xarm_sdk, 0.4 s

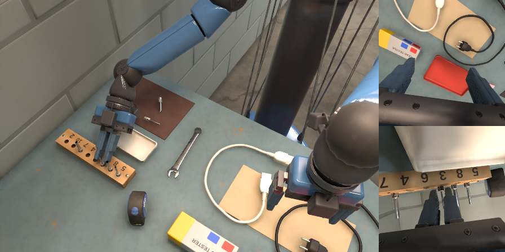R 457 -486 46, 87 -7 -50, 8 100 0, 14. L 562 -41 229, 0 0 -100, 0 100 0, 94. Base. Camera 799 -189 745, -57 -12 -82, -23 97 1
right.set_servo_cartesian([457.0, -486.0, 46.3, 179.9, 60.2, 175.2])
right.set_gripper_position(123)
left.set_servo_cartesian([561.9, -41.3, 229.1, 180.0, 0.0, -180.0])
left.set_gripper_position(850)
base.move(0.0, 0.0, 0.0)

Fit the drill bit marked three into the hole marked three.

right.set_servo_cartesian([457.4, -486.1, 51.2, 180.0, 60.1, 175.3])
base.move(0.1, 0.1, 0.0)
